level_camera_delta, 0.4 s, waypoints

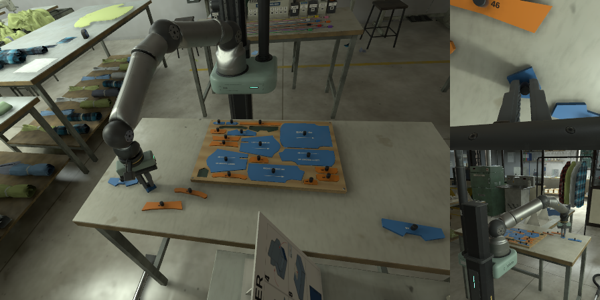R -338 595 464, 0 100 0, -94 0 -34, 11. Base. Camera 616, -9 71 70, 99 12 0

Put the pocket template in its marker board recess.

R505485501500502500489 B500500500
